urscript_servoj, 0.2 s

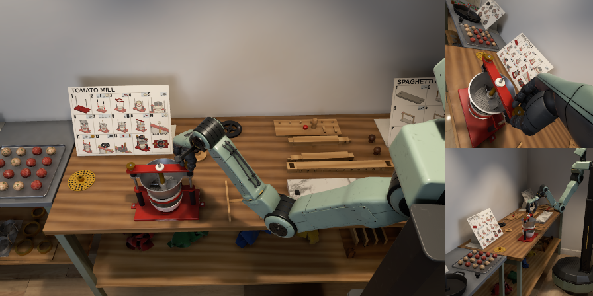R joints -66 37 103 -17 -106 19, 377 570 1041, 0 0 -100, 79 61 0, 17, tips 19 36 148, 31 70 149, 8 75 150, -13 51 67. Torso joints 623. Base. Camera -423 374 1948, 70 7 -72, 8 -100 -2
servoj([-1.1518, 0.6393, 1.8056, -0.2979, -1.8422, 0.3254])
rq_move(216)
set_thumb([0.019, 0.036, 0.148])
set_index([0.031, 0.070, 0.149])
set_middle([0.008, 0.075, 0.150])
set_ring([-0.013, 0.051, 0.067])
set_torso([0.623])
set_base([0.000, 0.000, 0.0000])

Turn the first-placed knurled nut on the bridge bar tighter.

servoj([-1.1589, 0.6433, 1.8016, -0.3319, -1.8566, 0.3590])
rq_move(249)
set_thumb([0.026, 0.070, 0.135])
set_index([0.028, 0.055, 0.144])
set_middle([0.007, 0.055, 0.140])
set_base([0.000, 0.000, 0.0001])
